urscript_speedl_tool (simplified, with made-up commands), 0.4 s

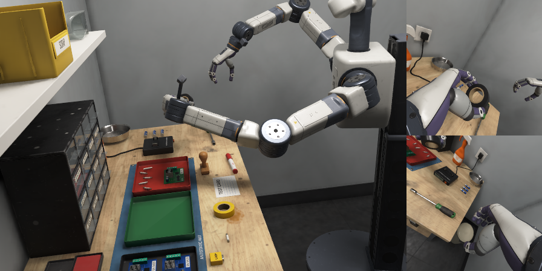R 43 491 1736, 0 100 0, -99 0 -12, 54, tips 15 12 124, 21 81 126, 4 81 125, -12 82 122, -27 84 109. L -120 481 1437, 46 35 82, 85 8 -52, 54, tips 15 -11 124, 24 -80 125, 6 -80 126, -11 -43 56, -22 -42 51. Base. Camera 684, -4 40 92, 100 9 0

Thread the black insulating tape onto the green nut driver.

right: speedl(in_tool([0.000, 0.000, 0.000, 0.00, 0.00, 0.00]), a=5)
right: rq_move(110)
right: set_thumb([0.000, 0.000, 0.000])
right: set_index([0.000, 0.000, 0.000])
right: set_middle([0.000, 0.000, 0.000])
right: set_ring([0.000, 0.000, 0.000])
right: set_little([0.000, 0.000, 0.000])
left: speedl(in_tool([0.015, 0.038, -0.104, 0.26, 0.60, -0.19]), a=5)
left: rq_move(151)
left: set_thumb([0.000, 0.000, 0.000])
left: set_index([0.000, 0.000, 0.000])
left: set_middle([0.000, 0.000, 0.000])
left: set_ring([0.000, 0.000, 0.000])
left: set_little([0.000, 0.000, 0.000])
set_base([0.000, 0.000, 0.000])
